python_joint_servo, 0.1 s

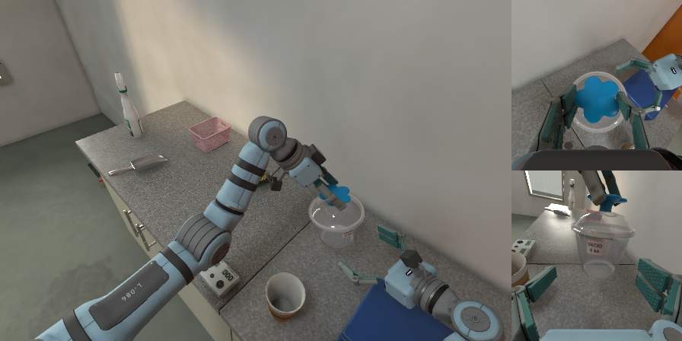R joints 67 -3 48 62 -84 108, 607 19 175, 26 90 -35, 96 -19 20, 120. L joints 84 5 53 35 -102 -20, 627 128 260, 48 -52 -70, -62 -77 15, 65. Torso joints 269. Camera 192 -27 707, 54 51 -67, 70 -71 3
right.servo_j([1.170, -0.050, 0.846, 1.088, -1.460, 1.879])
right.gripper.move(0.120)
left.servo_j([1.466, 0.079, 0.934, 0.618, -1.789, -0.357])
left.gripper.move(0.065)
torso.move(0.269)

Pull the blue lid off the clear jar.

right.servo_j([1.054, -0.057, 0.972, 1.124, -1.372, 1.991])
left.servo_j([1.466, 0.079, 0.936, 0.619, -1.789, -0.355])
left.gripper.move(0.052)
